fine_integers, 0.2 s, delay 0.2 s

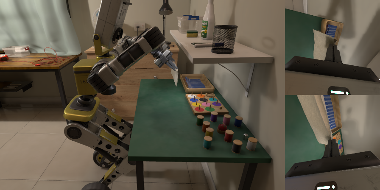R 439 84 882, 75 -5 -66, 66 -4 75, 2. L 450 273 883, 74 -4 -67, 66 -5 75, 2. Base. Camera 246 -1012 1212, -1 91 -42, 100 0 -3
43902,8428,88226,17606,16603,7363,219,45001,27291,88334,17725,16601,7506,220,0,0,0

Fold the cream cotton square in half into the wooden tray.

50476,9632,88010,15733,14904,9186,0,51650,28689,88127,15857,14877,9235,0,0,2,5
